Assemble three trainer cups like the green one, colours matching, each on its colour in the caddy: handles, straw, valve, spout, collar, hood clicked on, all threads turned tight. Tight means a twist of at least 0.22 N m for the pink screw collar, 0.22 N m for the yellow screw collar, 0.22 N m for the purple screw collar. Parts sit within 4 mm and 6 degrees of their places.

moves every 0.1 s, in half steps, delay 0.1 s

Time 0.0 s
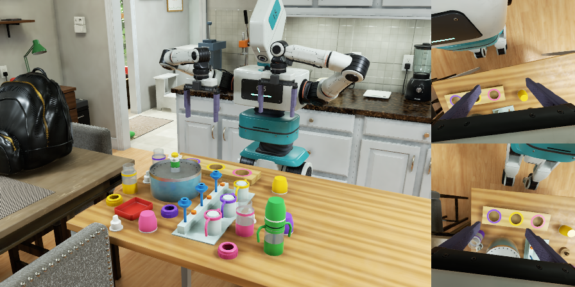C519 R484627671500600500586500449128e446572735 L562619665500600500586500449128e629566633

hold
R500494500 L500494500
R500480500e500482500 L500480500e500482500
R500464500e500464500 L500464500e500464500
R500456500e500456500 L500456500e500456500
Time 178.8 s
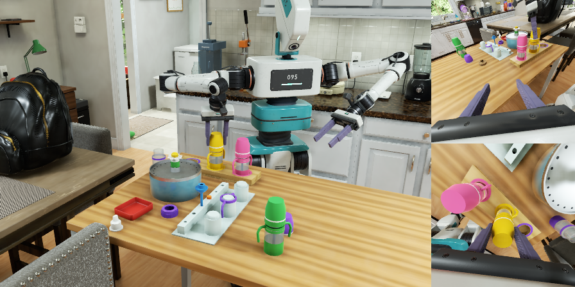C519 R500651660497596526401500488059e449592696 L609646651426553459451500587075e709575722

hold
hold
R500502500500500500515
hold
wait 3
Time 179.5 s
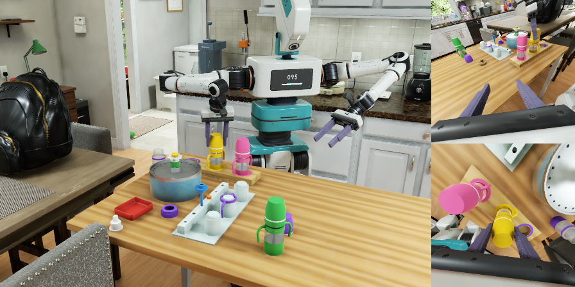C519 R500652660497597526401500488065e449592696 L609646651426553458451500587075e709575722

hold
hold
hold
R499482498 L514494503
R499464498 L528484506
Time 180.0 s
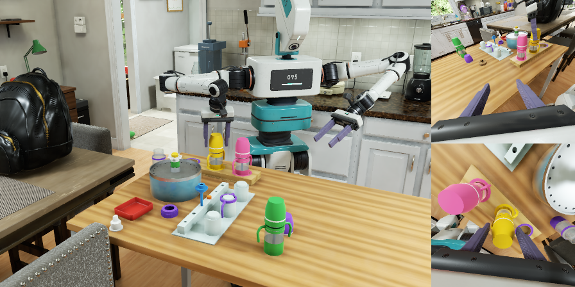C519 R499651660497597526401500488074e449592696 L610645652426553459451500587075e710575724

R504450498498500501500 L541470509
R513442495496500500500 L548462511e521516567
R541440479488500498500e514478466 L541472509e516524556
R571442463482500499500e527466444 L530488505e511522537
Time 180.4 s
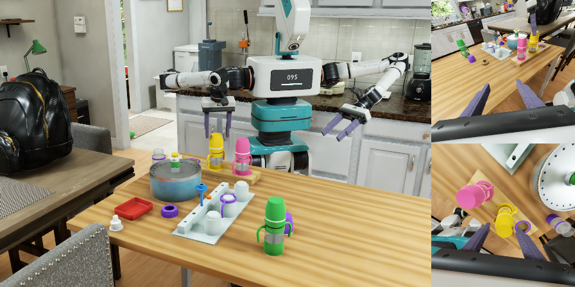C519 R504638658498598521401500488074e450589692 L619639654426553458451500587075e714578737

R593450452480500499500 L516498502
R602462448480500497500
R597476452481500497500
R584488457484500498500
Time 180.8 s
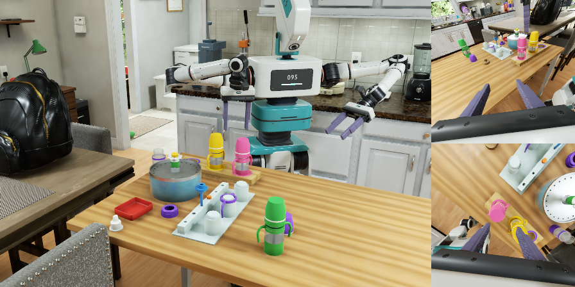C519 R525629647498600506401499488074e461581676 L622638654426553459451500587075e715579739

R561498469488500498500
R536504481492500497500
R514504492
R504502498
